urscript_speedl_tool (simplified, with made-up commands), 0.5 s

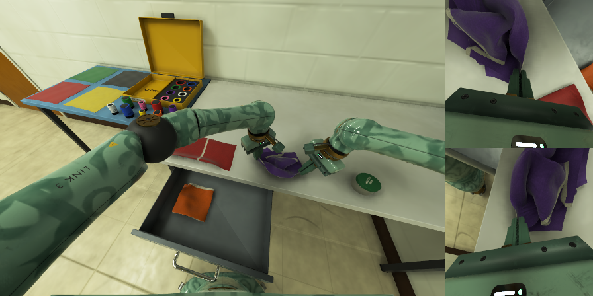R 298 465 296, -23 97 7, -33 -14 94, 3. L 140 463 366, 17 98 5, -91 18 -38, 3. Base. Head 0 49. Camera 1300, 0 75 66, 100 0 0

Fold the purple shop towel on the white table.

right: speedl(in_tool([-0.013, 0.003, -0.045, -0.04, -0.10, 0.32]), a=5)
right: rq_move(251)
left: speedl(in_tool([-0.007, 0.006, -0.045, 0.01, -0.05, -0.48]), a=5)
left: rq_move(252)
set_base([0.000, 0.000, 0.000])
set_head([0.00, 0.00])
